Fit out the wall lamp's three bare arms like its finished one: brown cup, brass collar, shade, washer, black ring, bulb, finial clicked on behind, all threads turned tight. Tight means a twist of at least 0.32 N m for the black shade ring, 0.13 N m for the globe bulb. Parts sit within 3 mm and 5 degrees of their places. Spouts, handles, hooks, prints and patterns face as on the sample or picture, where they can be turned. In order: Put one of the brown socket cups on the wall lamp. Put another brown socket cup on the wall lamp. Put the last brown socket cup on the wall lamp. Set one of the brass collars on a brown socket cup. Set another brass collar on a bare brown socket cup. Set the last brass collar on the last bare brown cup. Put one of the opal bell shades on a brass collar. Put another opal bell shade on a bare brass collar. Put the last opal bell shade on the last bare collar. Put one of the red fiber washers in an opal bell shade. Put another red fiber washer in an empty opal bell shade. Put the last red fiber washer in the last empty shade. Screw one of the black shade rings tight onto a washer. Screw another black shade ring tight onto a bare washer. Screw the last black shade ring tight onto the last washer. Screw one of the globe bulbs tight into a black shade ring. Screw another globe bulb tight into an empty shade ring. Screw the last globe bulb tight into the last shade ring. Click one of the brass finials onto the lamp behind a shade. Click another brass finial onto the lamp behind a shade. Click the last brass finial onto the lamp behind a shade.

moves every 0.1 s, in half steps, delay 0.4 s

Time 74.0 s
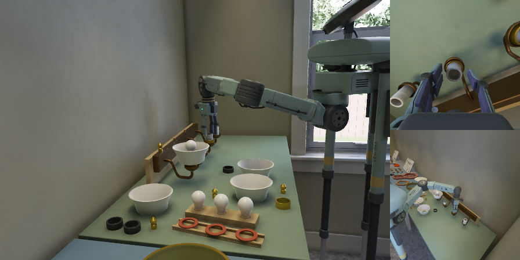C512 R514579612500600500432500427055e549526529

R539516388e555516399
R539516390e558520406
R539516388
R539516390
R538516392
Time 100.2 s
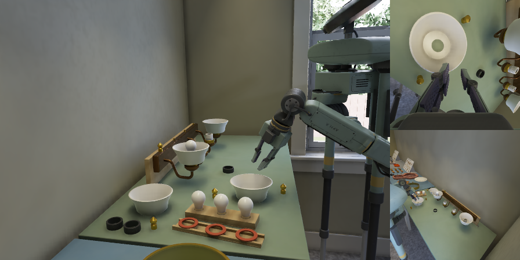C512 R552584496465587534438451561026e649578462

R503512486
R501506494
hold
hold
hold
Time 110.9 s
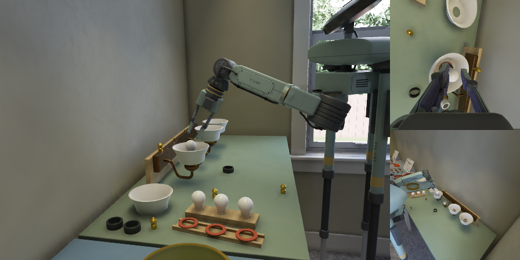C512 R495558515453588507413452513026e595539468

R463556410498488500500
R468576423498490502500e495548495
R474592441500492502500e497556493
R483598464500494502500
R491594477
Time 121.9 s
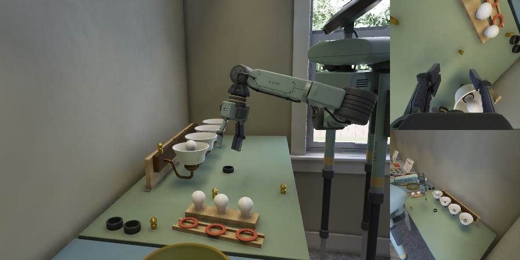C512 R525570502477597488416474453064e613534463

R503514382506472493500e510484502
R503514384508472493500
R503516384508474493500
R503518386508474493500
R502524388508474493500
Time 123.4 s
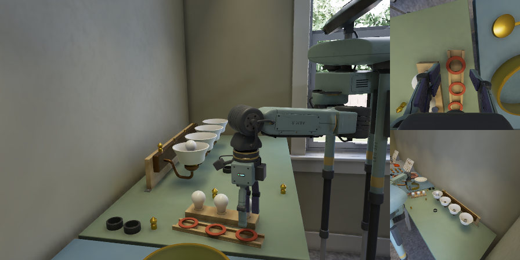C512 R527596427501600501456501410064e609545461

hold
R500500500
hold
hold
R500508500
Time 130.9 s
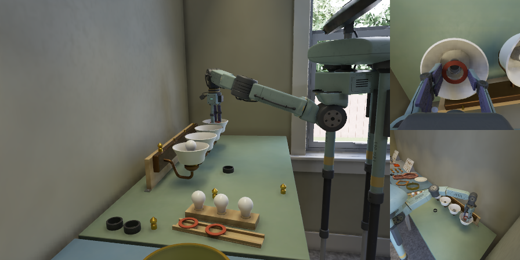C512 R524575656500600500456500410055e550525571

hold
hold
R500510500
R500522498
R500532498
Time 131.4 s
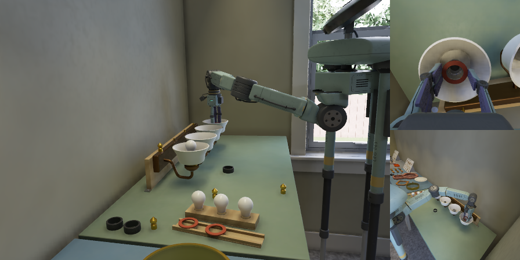C512 R524576656500600500456500410055e550526570

R500532500
R500532500
R500532500
R500522500
hold
hold
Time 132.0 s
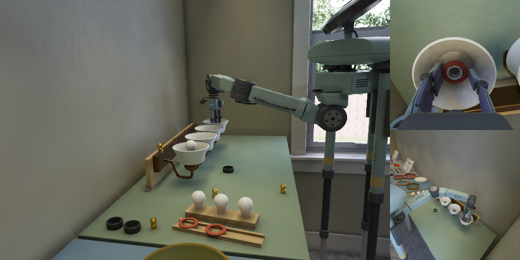C512 R524582656500600500456500410055e549528569

R500502500500500500510
R500502500500500500506
hold
hold
hold
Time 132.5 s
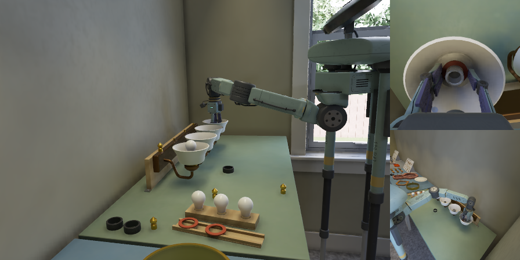C512 R524586656500600500456500410055e548530569

hold
R500488500
R500472500
R500442500
R501422494
R505416468500498500500
R510430437500498500503
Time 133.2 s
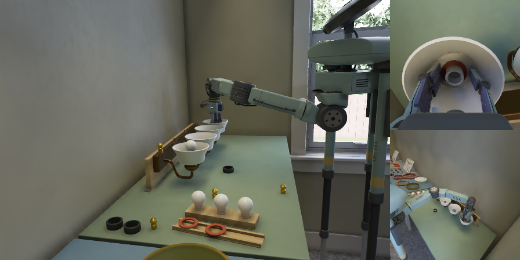C512 R524586656500600500456500410062e548530569

R514454409500496500500
R519476396498496500500
R518492389498496498500
R518498389498496498500e500508389
R519502387498496498500e499526391
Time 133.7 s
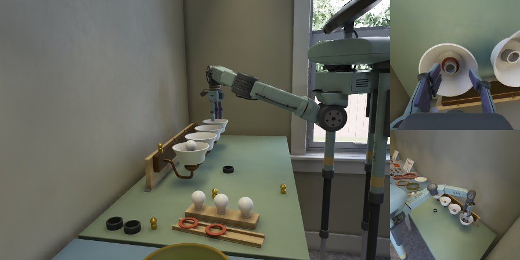C512 R525568650500600500457500410063e550521564

R518504389498496500500e507526393
R517504397500496500500
R516504407498496498500
R512504429498496498500
R508504455
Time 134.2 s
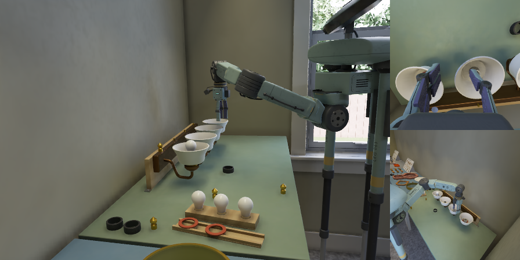C512 R530565622500600500460500408065e550520536

R505502479
hold
hold
hold
B501502499
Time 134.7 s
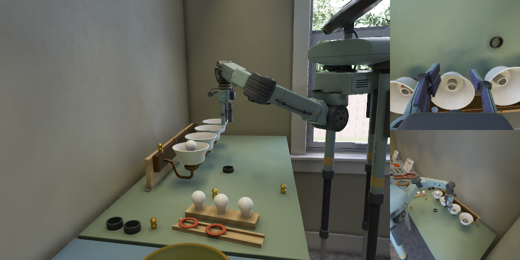C512 R533566602499600500463500407065e555522516

B503505498
B506511495
B509516492
B513522489
B515527487
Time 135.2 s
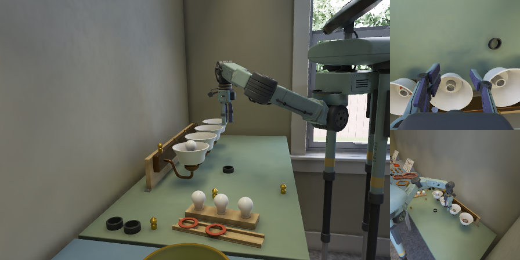C512 R533566601500600500463500407065e555522515

B518532484
B521536482
B523539481
B524541479
B525543478
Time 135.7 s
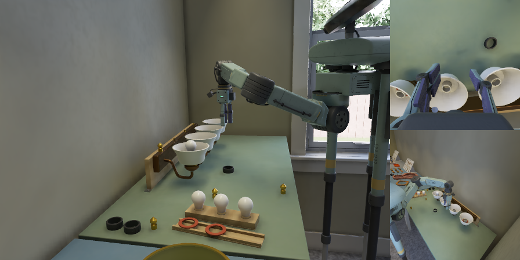C512 R532566596500600500460500408065e551522510

B526543478
B527545477
B526544478
B524542479
B523540480
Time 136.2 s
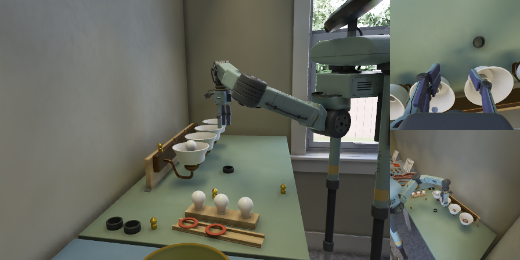C512 R528566585500600500453500411065e541522497

B522539480
B520535483
B518531485
B515526487
B512520489
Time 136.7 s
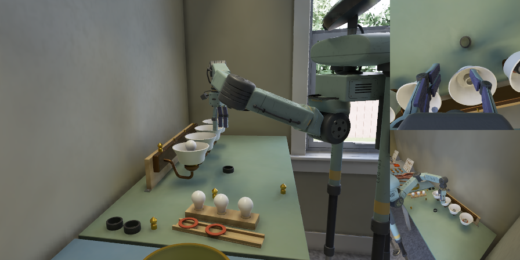C512 R523566573500600500447500415065e529522484

B509515492
B506510495
hold
hold
hold
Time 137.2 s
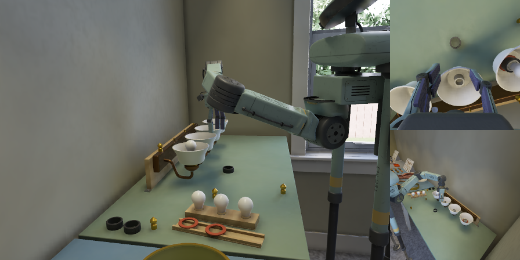C512 R518566564500600500442500418065e520522476

hold
hold
hold
hold
R499500485
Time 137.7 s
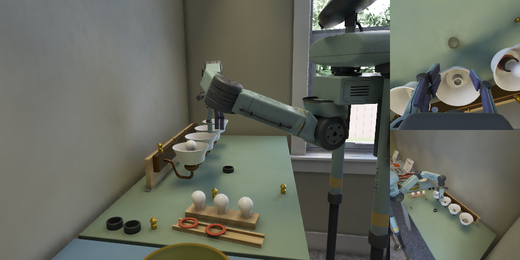C512 R517566563500600500442500419065e518522475

R497500469
R495500439500498500500
R493500412500496500500
R491500394500494500500
R490500385
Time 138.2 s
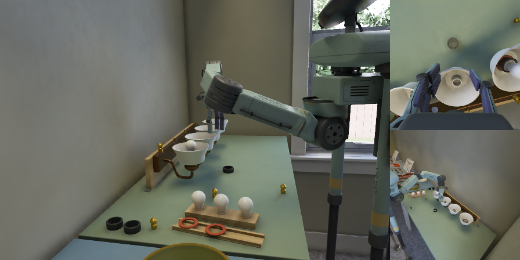C512 R517566561500600500442500419065e518522474

R491502383498496500500
R491502381498496500500e545530399
R492500386498496498500e558514404
R490502385498496498500e574498404
R489502381498494500500
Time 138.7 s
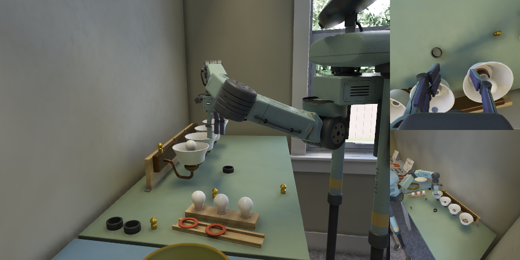C512 R515566537499600500444500417065e524524453

R491500383e583502420
R491500383500496500500e592498426
R490500385498496500500e590500434
R491502383498494500500e594492445
R490502385e588496454
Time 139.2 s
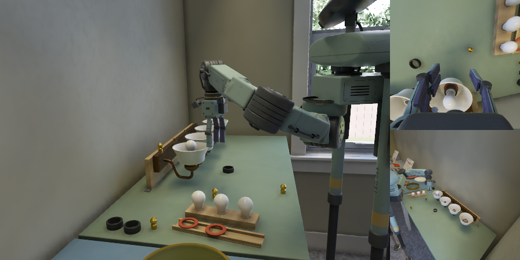C512 R513566507500600500448500415065e540528427

R491502381498496500500e591494461
R491504383500496500500e583496469
R489512383500494500500e576506472
R490522387e560520476
R491538394498496500500e561508483
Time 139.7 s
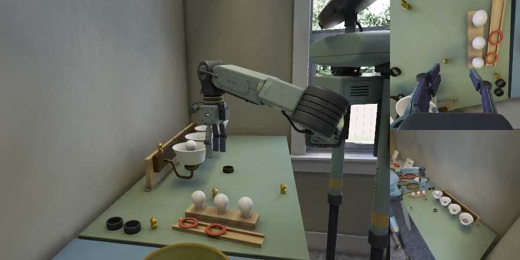C512 R511566478500600500451500413065e564528411

R491552400498496500500e554506487
R493570412498496502500e540526486
R495586431
R494596452498498500500
R496594471498498500500
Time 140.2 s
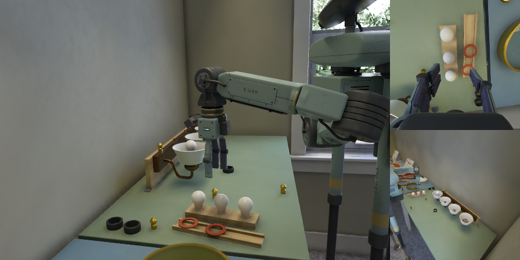C512 R508572449500600501454501411065e583530404

R499572487
R501544496
R500522500
hold
R498502500
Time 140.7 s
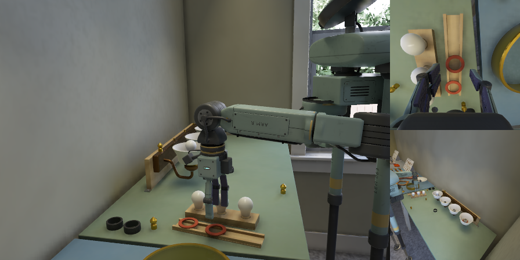C512 R507594435501600500456500410065e590540400

hold
hold
R500500502
hold
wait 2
R500508502
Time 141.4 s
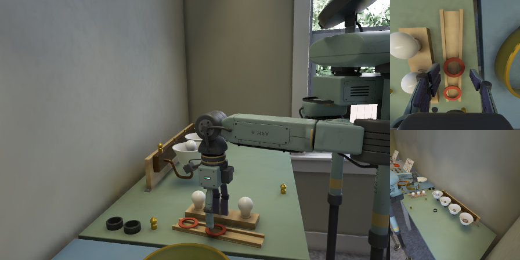C512 R507599434500600500456500410065e590543400

R501516504
R501526504
R500532502
R500530500
R500524500
hold
